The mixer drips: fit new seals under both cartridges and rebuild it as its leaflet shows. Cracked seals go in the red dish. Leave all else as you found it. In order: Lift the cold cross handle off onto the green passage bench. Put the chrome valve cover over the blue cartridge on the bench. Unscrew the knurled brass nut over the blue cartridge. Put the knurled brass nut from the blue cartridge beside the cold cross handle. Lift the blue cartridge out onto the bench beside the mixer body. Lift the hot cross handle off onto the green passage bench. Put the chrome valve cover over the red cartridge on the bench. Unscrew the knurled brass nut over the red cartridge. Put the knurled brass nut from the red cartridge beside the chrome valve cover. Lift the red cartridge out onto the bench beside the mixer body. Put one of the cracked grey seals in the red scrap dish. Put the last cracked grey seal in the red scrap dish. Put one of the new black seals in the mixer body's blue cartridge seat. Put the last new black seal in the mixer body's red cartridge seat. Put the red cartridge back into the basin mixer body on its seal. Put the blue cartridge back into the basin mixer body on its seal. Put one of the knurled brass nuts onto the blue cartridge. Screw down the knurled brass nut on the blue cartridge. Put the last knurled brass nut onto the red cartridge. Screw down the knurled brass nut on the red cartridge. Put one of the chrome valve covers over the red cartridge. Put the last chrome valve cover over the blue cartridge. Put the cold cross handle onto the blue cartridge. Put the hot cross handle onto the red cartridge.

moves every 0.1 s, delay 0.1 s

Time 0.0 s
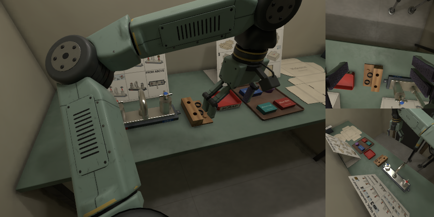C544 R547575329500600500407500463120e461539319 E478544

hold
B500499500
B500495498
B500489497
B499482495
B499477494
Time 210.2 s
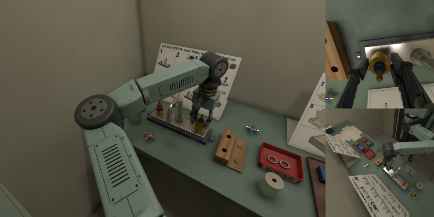C539 R540611363500600500422500562048e463565319 E531540

R501500500500477500500
R500500500500456500500
R499500500500445500500
R500500500500443500500
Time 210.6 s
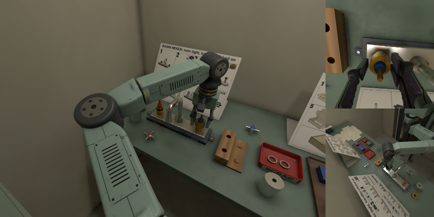C539 R540611363500600500406500535048e463564319 E531540

R500499500500443500500
R500500500500442500500
R500500500500443500500
R500500500500444499500
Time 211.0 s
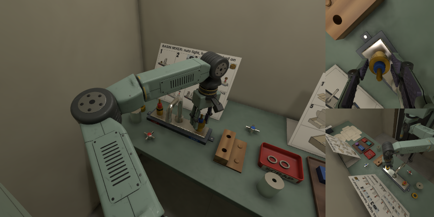C539 R540611363500600500411500455048e463559318 E531540

R500500500500444500500
R500500499500444500500
R501500500500443500500
R500500500500443500500
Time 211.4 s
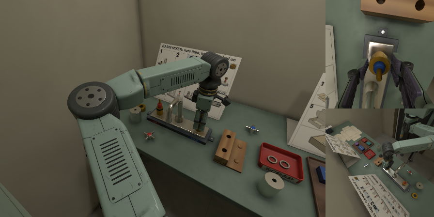C539 R541611363500600500471500404048e464555316 E531540

R500499500500444500500
R499500500501444500500e499497498
R500500500501443500500
R500500500500442500500e499503501
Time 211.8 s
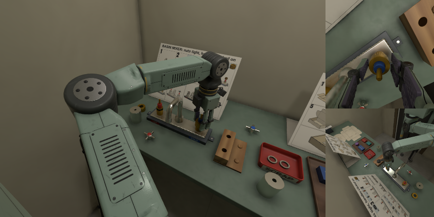C539 R540611363500600500549500413048e464550315 E531540

R500499500500443500500e499503501
R500500500500442500500
R500500500500443500500e499502500
R500500500500444500500e499503500
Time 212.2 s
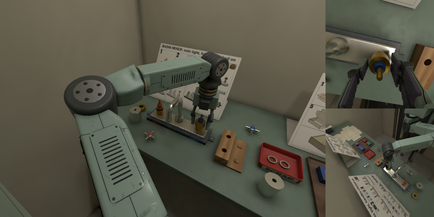C539 R540611363500600500598500478048e464550315 E531540

R500501500500444500500
R500500500500443500500e500500500
R500499500500444500500e499503501
R500501500500442500500e499500500
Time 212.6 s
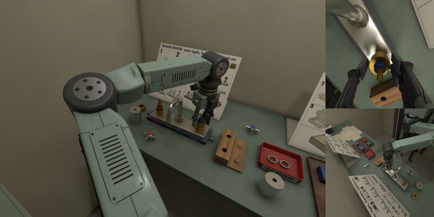C539 R540611363500600500584500555048e464550315 E531540

R500500500500443500500e499502500
R500499500500448500500
R500500500500465500500
R500500500
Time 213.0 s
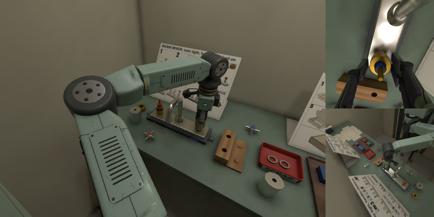C539 R540611363500600500518500598048e464550315 E531540

hold
R499500500500500500477
hold
R500500500
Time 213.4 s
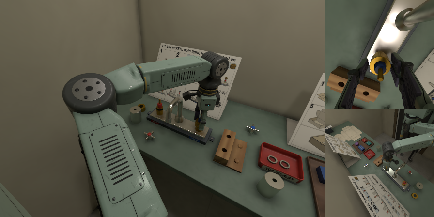C539 R540611363500600500506500600047e464549315 E531540

hold
hold
hold
hold
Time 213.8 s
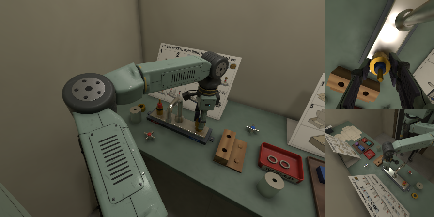C539 R540611363500600500506500600039e464549315 E531540

hold
R500500500500523500500
R500500500500546500500e498515505
R501500500500557500500
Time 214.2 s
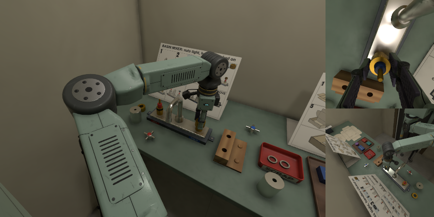C539 R540611363500600500527500596039e464550315 E531540

R501500500500557500500
R501500500500556500500
R501500500500556500500
R501500499500556500500
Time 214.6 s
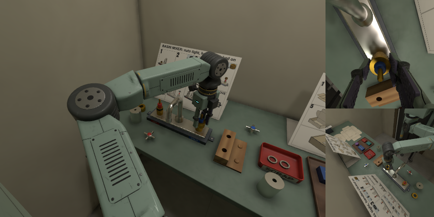C539 R540611364500600500589500546039e463556317 E531540

R501500499500556500500
R500500499500557500500
R500500499500557500500
R500500499500557501500e501514504
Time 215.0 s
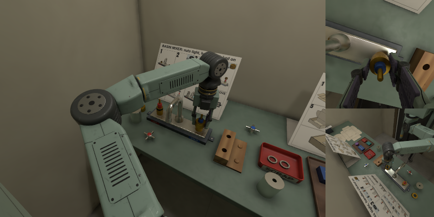C539 R540611364500600500595500468039e463561318 E531540

R500500499500558501500
R500500499500556501500
R500500499500557501500e501498500
R500500499500557501500e501492499
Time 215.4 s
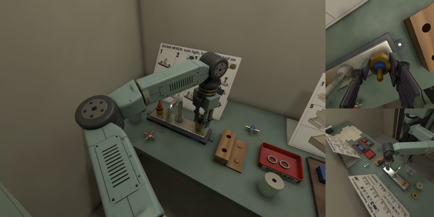C539 R540611364500600500542500409039e463566319 E531540

R500500499500558501500
R499500499500557501500
R499500499500557500500
R499500499500557500500e499494498
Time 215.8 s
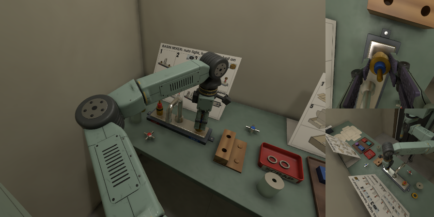C539 R541611363500600500462500408039e463566319 E531540

R499500499500557500500
R499500500500557500500
R499500500500556500500
R499500500500557500500e500500500
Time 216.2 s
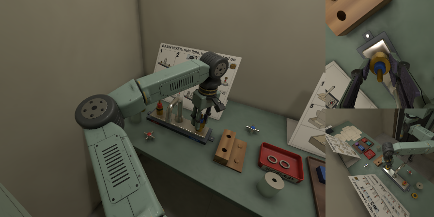C539 R541611363500600500406500465039e463565319 E531540

R499500500500557500500e498490497
R499500500500557500500
R499500500500552500500
R500500500500534500500
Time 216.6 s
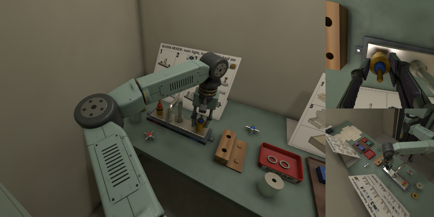C539 R540612363500600500410500544039e463565319 E531540

R500500500500513500500
hold
hold
R500500500500500500515
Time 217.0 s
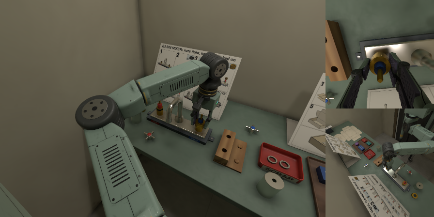C539 R540612363500600500421500561039e463566319 E531540

R500500500500500500509
hold
hold
R500500500500496500500
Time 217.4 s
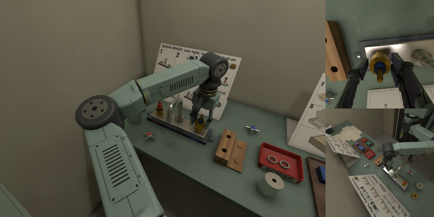C539 R540612363500600500421500561048e463566319 E531540

R500500500500477500500
R500500500500457500500
R500500500500446500500
R500500500500443500500
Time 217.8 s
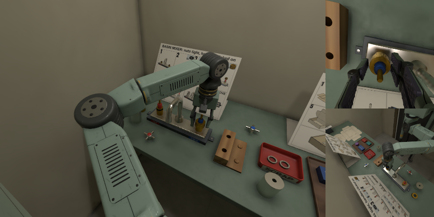C539 R540612363500600500403500524048e463565319 E531540

R500500500500444500500
R500499500500443500500
R500500500500444500500
R500500500500444500500
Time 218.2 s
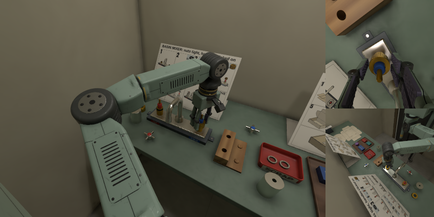C539 R540612363500600500416500446048e463560318 E531540

R500500500500444500500
R500500500500443500500
R500500500500444500500
R499500500501444500500
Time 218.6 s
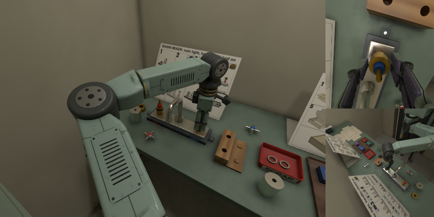C539 R541612363500600500482500402048e463555317 E531540

R500500500500444500500
R500499500500443500500e501496499
R500500501500444500500
R500500500500444500500e500498499
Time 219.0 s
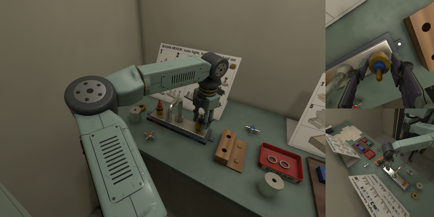C539 R540611363500600500558500419048e464551315 E531540

R500500500500442500500e499502500
R500500500500444500500
R500500500500444500500e499501500
R500499500500443500500e499503501
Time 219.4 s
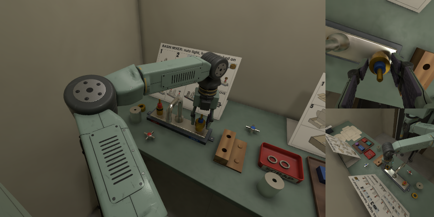C539 R540611363500600500599500487048e464550315 E531540

R500500500500444500500
R500500500500444500500e500499499
R500500500500443500500e500503501
R500501500500444500500
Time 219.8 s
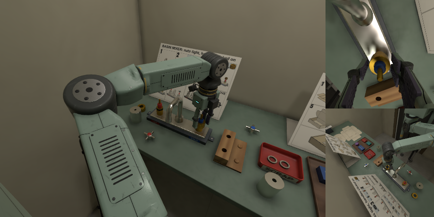C539 R540611363500600500577500563048e464550315 E531540

R500500500500443500500e500501501
R500499499500446500500e500503501
R500500500500466500500
R500500500500487500500
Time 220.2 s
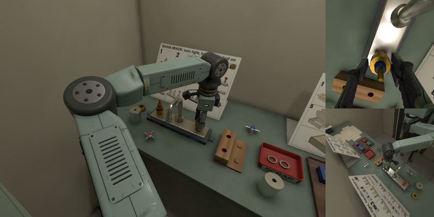C539 R541611363500600500512500599048e464551315 E531540

R500500500
R500500500500500500477
hold
R500500500
